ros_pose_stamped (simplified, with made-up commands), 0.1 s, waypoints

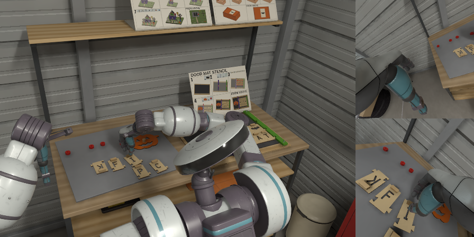R 745 71 60, 0 0 -100, 97 23 -1, 23, tips 22 36 154, 30 79 155, 6 80 155. L 455 475 304, 0 1 -100, -97 -26 0, 119, tips 21 14 152, 30 -130 154, 6 -130 154. Base. Camera -449 439 1021, 75 -40 -53, -44 -90 6
right_pose: {position: {x: 0.7447, y: 0.0714, z: 0.0600}, orientation: {x: -0.619, y: -0.785, z: 0.002, w: 0.001}}
right_gripper: {position: 0.0227}
right_thumb: {thumb_x: 0.0218, thumb_y: 0.0364, thumb_z: 0.1537}
right_index: {index_x: 0.0296, index_y: 0.0793, index_z: 0.1547}
right_middle: {middle_x: 0.0056, middle_y: 0.0797, middle_z: 0.1550}
left_pose: {position: {x: 0.4549, y: 0.4753, z: 0.3036}, orientation: {x: -0.793, y: 0.609, z: 0.003, w: 0.003}}
left_gripper: {position: 0.1190}
left_thumb: {thumb_x: 0.0214, thumb_y: 0.0135, thumb_z: 0.1519}
left_index: {index_x: 0.0299, index_y: -0.1296, index_z: 0.1536}
left_middle: {middle_x: 0.0058, middle_y: -0.1301, middle_z: 0.1545}
base: {forward: 0.0000, left: 0.0000, turn_left: 0.000}

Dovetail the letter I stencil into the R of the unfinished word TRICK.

right_pose: {position: {x: 0.7455, y: 0.0719, z: 0.0530}, orientation: {x: -0.620, y: -0.785, z: 0.005, w: -0.001}}
right_gripper: {position: 0.0237}
right_thumb: {thumb_x: 0.0217, thumb_y: 0.0366, thumb_z: 0.1536}
right_index: {index_x: 0.0296, index_y: 0.0785, index_z: 0.1547}
right_middle: {middle_x: 0.0063, middle_y: 0.0792, middle_z: 0.1549}
left_pose: {position: {x: 0.4549, y: 0.4762, z: 0.3029}, orientation: {x: -0.793, y: 0.609, z: 0.003, w: 0.003}}
base: {forward: -0.0001, left: 0.0003, turn_left: 0.000}
